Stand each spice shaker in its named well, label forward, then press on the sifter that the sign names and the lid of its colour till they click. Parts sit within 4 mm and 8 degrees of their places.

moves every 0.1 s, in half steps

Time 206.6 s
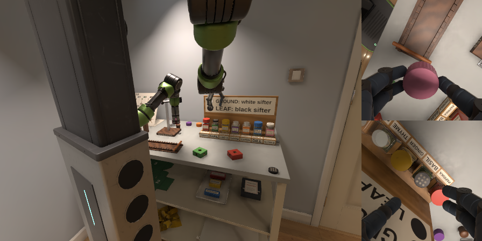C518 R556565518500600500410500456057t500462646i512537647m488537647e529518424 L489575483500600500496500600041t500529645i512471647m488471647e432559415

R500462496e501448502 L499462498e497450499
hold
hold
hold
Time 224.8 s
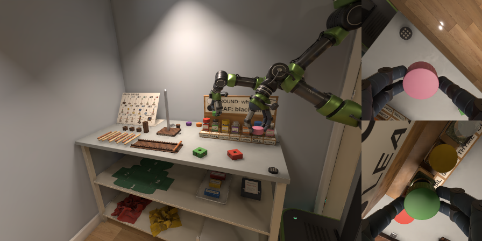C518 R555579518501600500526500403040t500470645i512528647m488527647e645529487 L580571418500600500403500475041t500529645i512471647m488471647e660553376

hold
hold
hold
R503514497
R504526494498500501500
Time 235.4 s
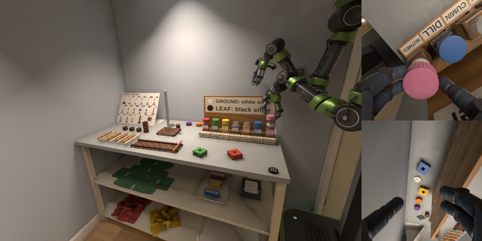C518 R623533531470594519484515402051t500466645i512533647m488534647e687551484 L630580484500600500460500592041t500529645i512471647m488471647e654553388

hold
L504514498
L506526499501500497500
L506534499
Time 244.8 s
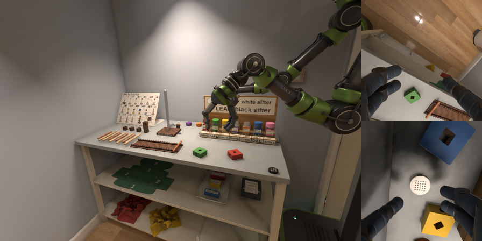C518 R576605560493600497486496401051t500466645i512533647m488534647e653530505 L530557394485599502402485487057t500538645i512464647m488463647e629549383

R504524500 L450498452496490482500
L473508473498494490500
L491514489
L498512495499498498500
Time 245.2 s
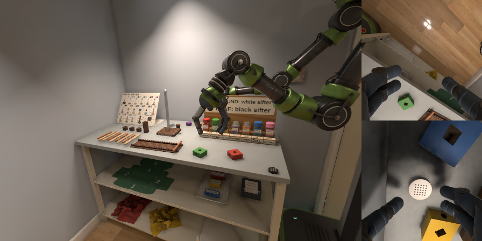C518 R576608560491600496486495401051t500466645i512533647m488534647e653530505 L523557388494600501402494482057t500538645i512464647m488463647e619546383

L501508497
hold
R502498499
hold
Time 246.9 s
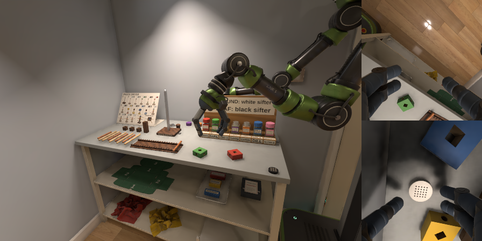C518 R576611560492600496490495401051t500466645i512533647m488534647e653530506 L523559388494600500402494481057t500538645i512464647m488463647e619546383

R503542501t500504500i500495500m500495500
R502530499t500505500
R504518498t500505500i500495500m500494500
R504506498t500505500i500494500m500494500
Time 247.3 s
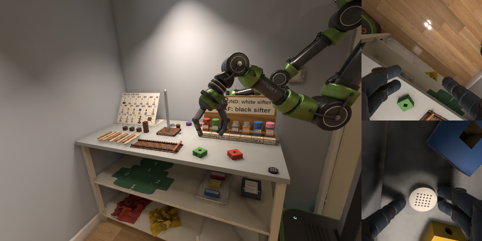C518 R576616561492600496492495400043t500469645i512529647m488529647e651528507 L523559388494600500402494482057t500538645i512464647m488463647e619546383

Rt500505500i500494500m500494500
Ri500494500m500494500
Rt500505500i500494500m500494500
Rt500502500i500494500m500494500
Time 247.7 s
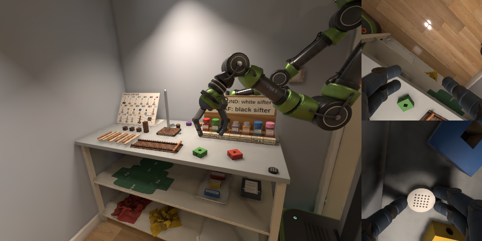C518 R576616561492600497492496400035t500471645i512524647m488523647e650528507 L523559388494600500402494482057t500538645i512464647m488463647e619546383

Ri500498499m500498499
Rt500505498i500497498m500496498
R505504496t500506498
R505494496t500507499i500497499
R505480496
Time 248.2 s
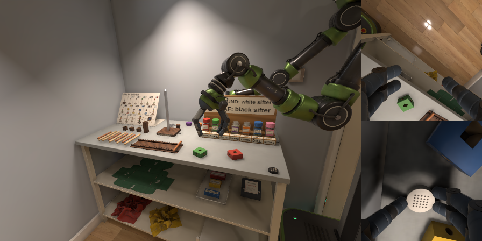C518 R576616561492600496492496400033t500472645i512522646m488522646e651528507 L523559388494600500402494481057t500538645i512464647m488463647e619546383

R505458498
R502442499i500496499
R504450498
hold
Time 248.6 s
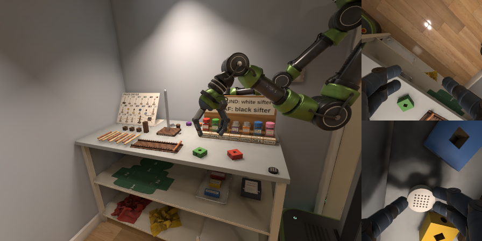C518 R576609561491600496493495400033t500472645i512523646m488522646e654531505 L523559388494600500402494481057t500538645i512464647m488463647e619546383

hold
hold
R503498501
hold
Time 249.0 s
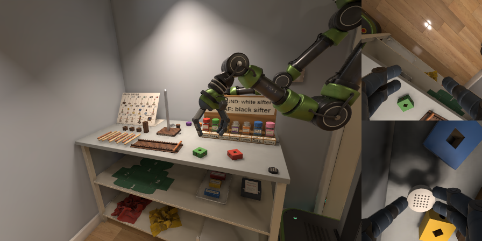C518 R576608560492600496493495400033t500472645i512523646m488522646e654531505 L523559388494600500402494481057t500538645i512464647m488463647e619546383

R500486500500498500500
R496466500501492497500
R489438500501488497500
R482412499501482497500
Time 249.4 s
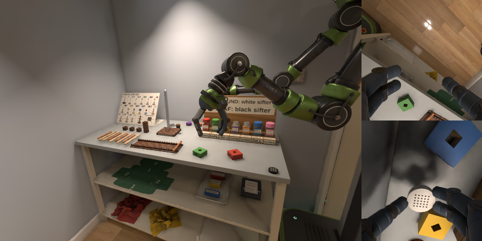C518 R575603561493600496496495400033t500472645i512523646m488522646e654531505 L523559388494600500402494481057t500538645i512464647m488463647e619546383

R479392498500478496500
R476376495500474496500
R476368491500472496500
R475364489501472497500
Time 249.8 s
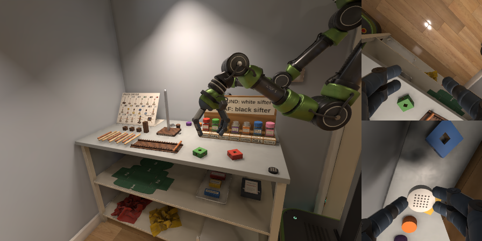C518 R571585560496600495509496401033t500472645i512523646m488522646e653530505 L523559388494600500402494481057t500538645i512464647m488463647e619546383

R475364483501472497500
R475364478501470497500
R474368466501468497500
R472372456502468499500
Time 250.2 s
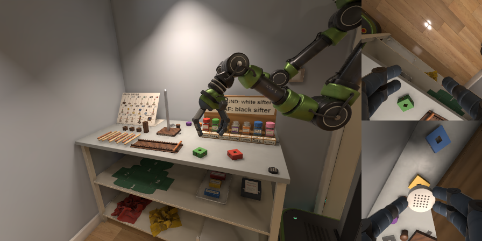C518 R567562557498600496526497403033t500472645i512523646m488522646e648527505 L523559388494600500402494481057t500538645i512464647m488463647e619546383

R464384439502468499500
R458398425502468499500
R452416407502468499500
R447434396502468499500
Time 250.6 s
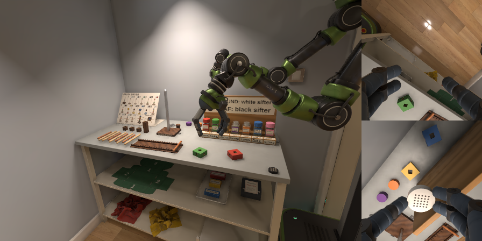C518 R560545545499600497543498410033t500472645i512523646m488522646e643523502 L523559388494600500402494481057t500538645i512464647m488463647e619546383

R443450387502470499500
R443462381502470499500
R444472383503472501500
R450478391503474501500
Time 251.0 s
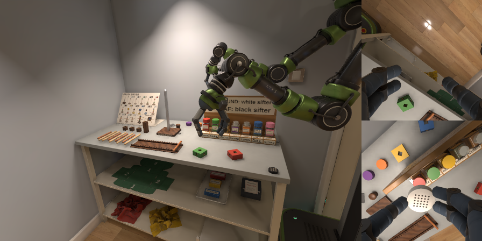C518 R550537526500600498558499419033t500472645i512523646m488522646e637519494 L523559388494600500402494481057t500538645i512464647m488463647e619546383

R455484404503478501500
R463488420502482499500
R472490436500486500500 L503498501
R480492454500490500500
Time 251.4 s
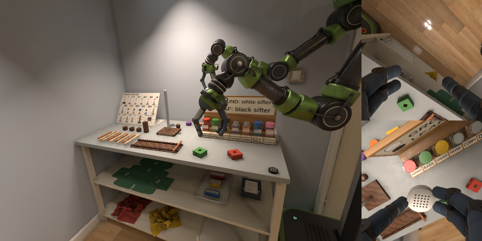C518 R543535512500600500567500426033t500472645i512523646m488522646e633516487 L523559388494600500402494481057t500538645i512464647m488463647e619546383

R489496470
R495496485501496502500
hold
hold
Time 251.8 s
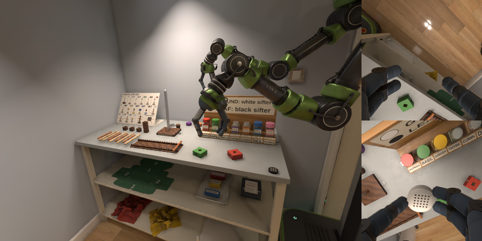C518 R541535508500600500570500428033t500472645i512523646m488522646e632515485 L523559388494600500402494481057t500538645i512464647m488463647e619546383

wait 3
R503498503
R506498504
hold
hold
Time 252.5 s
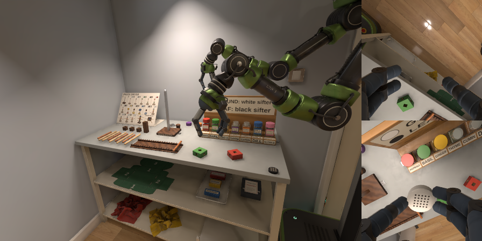C518 R541535508500600500570500428033t500472645i512523646m488522646e632515485 L523559388494600500402494481057t500538645i512464647m488463647e619546383

hold
hold
B499502498
B496506494
B492512487
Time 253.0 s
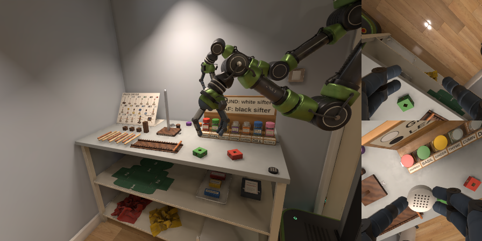C518 R542535508500600500569500428033t500472645i512523646m488522646e633515485 L523559388494600500402494482057t500538645i512464647m488463647e619546382

B487518479
B483525471
B479531465
B475537459
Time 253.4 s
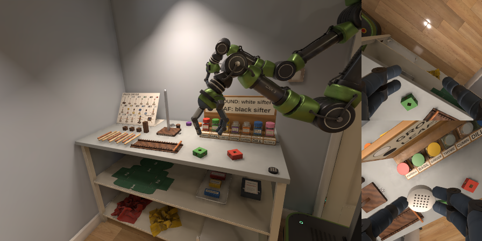C518 R550535509500600500564500423033t500472645i512523646m488522646e639515478 L523559391494600501401494490057t500538645i512464647m488463647e618546377

B472542453
B469547447
B467551442
B464555438
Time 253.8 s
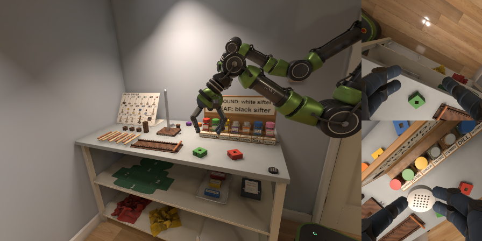C518 R567535507500600500552500414033t500472645i512523646m488522646e650515464 L522559394494600502400494504057t500538645i512464647m488463647e614546367

B463558434
B461561432
B460563430
R499500498 B460564428
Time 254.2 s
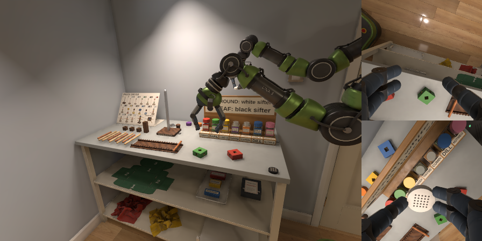C518 R585535503500600500537500407033t500472645i512523646m488522646e662515444 L522559399495600502402494521057t500538645i512464647m488463647e608546355

B460565427
B460564428
B460563429
B461561431
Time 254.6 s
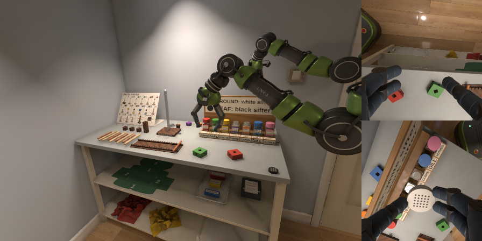C518 R608535492500600500514500401033t500472645i512523646m488522646e669515420 L523559405495600504410494543057t500538645i512464647m488463647e598546344

B462559434
B464556437
B466553441
B469548446
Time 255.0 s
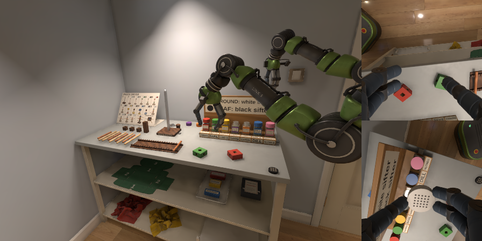C518 R625535479500600500496500400033t500472645i512523646m488522646e671515398 L525559409496600505419494558057t500538645i512464647m488463647e588546336

B472543451
B475538457
B478532463
B482526470
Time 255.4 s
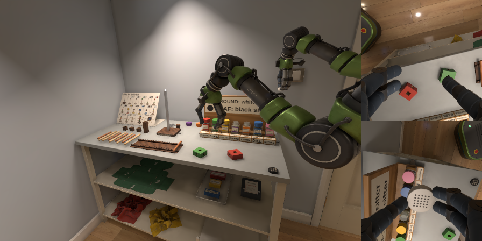C518 R634535469500600500483500401033t500472645i512523646m488522646e670515382 L527559413497600505427494568057t500538645i512464647m488463647e580546332

B486520477
B490513485
B495507492
B499503497
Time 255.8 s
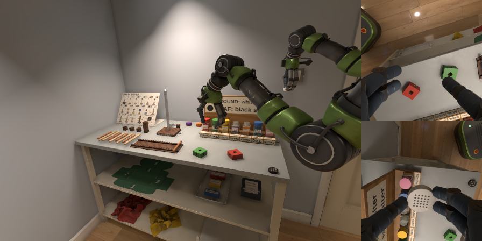C518 R638535465500600500479501402033t500472645i512523646m488522646e670515376 L528559413497600505430494572057t500538645i512464647m488463647e577546330

B500504497
B500508494
B500514490
B500519487
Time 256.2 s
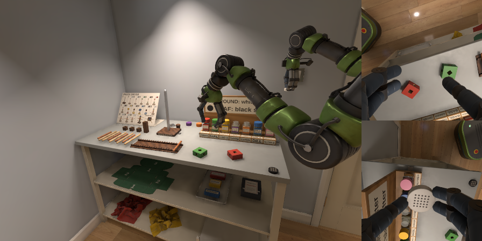C518 R639535465500600500477500403033t500472645i512523646m488522646e668515376 L528559416497600505432494573057t500538645i512464647m488463647e574546331

B500524484
B500528481
B500532478
B500536476
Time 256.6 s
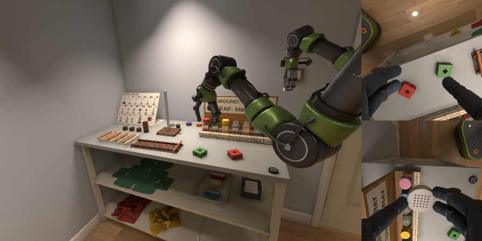C518 R637535464500600500473500404033t500472645i512523646m488522646e662515374 L524559420497600505435494576057t500538645i512464647m488463647e566546334

B501540473
B501544470
B501548467
B501551465
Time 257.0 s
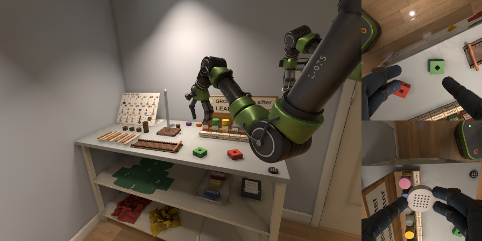C518 R635535463500600500465500406033t500472645i512523646m488522646e652515371 L519559428498600505441494581057t500538645i512464647m488463647e553546340

B501554463
B501557461
B502560459
B502562457
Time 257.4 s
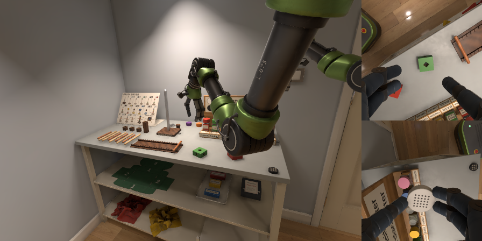C518 R632535463500600500455500411033t500472645i512523646m488522646e638515369 L512559440498600506450494587057t500538645i512464647m488463647e537546349

B502564456
B502566455
B503568454
B502569453
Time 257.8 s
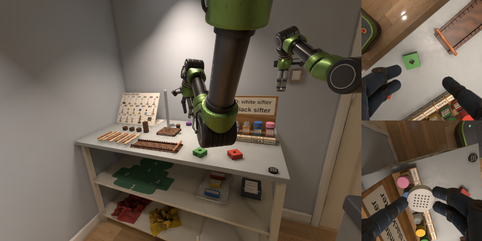C518 R627535462500600500443500418033t500472645i512523646m488522646e623515369 L506559457499600506463494593057t500538645i512464647m488463647e519546362

B502569452
B502570452
B503571452
B503571452
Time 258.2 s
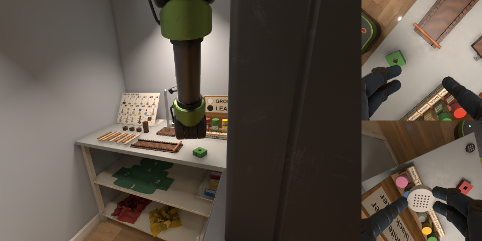C518 R623535463500600500432500427033t500472645i512523646m488522646e606515371 L503559474500600506476494597057t500538645i512464647m488463647e503546378

B503570452
B502569452
B502568453
B502566454
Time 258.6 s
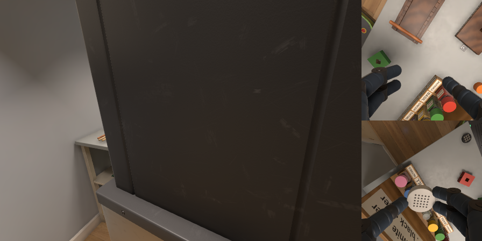C518 R620535464500600500423500437033t500472645i512523646m488522646e590515375 L502559492501600506490494599057t500538645i512464647m488463647e489546396

R502498495 B502565456
B502563457
B502561458
B502559459
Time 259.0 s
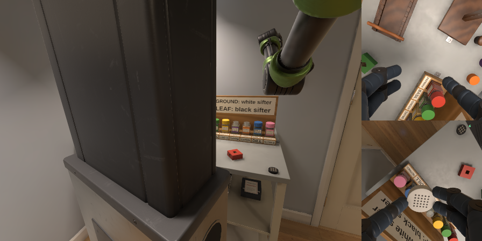C518 R616535465500600500415500447033t500472645i512523646m488522646e576515380 L503559507502600506502494600057t500538645i512464647m488463647e478546414

B501556462
B501553464
B501549466
B501546468
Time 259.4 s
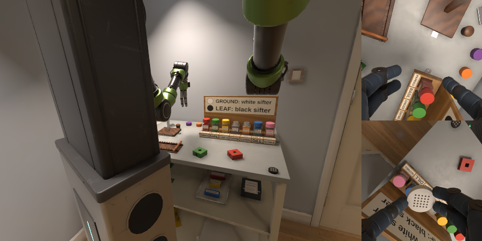C518 R614535466500600500410500456033t500472645i512523646m488522646e564515386 L505559520502600505513494599057t500538645i512464647m488463647e471546430

B501542471
B500538474
B500534477
B500530480
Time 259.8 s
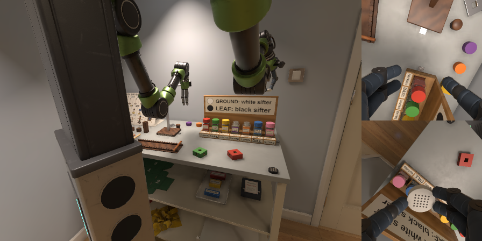C518 R612535467500600500407500463033t500472645i512523646m488522646e557515391 L508559530503600505520494598057t500538645i512464647m488463647e466546442

B501526482
B500521485
B500516489
B500511492
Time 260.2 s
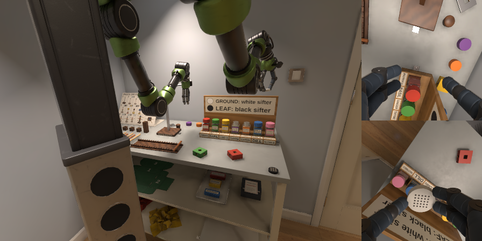C518 R611535468500600500406500467033t500472645i512523646m488522646e552515395 L509559534503600505524494597057t500538645i512464647m488463647e464546449

B500507495
hold
hold
hold
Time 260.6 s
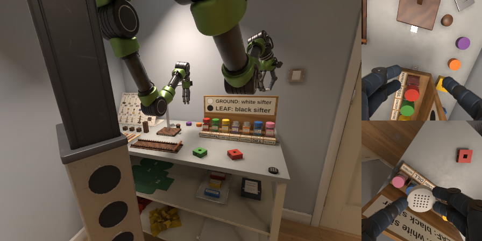C518 R611535468500600500405500468033t500472645i512523646m488522646e552515395 L510559535503600505525494597057t500538645i512464647m488463647e464546451

hold
hold
hold
R498502496 L499502498
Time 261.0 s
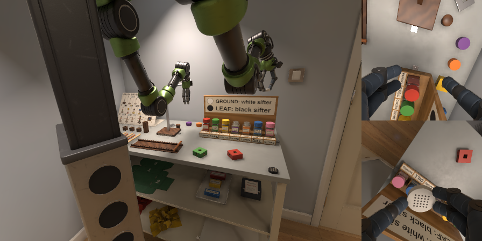C518 R611535468500600500405500468033t500472645i512523646m488522646e551515395 L510559536503600505525494597057t500538645i512464647m488463647e464546451

R500514496e503512501 L500512496e503514501
R500530496e503528501 L500528496e503530501
R500546496e503544501 L500546496e503546501
R498560496e500552500 L499560498e500554500
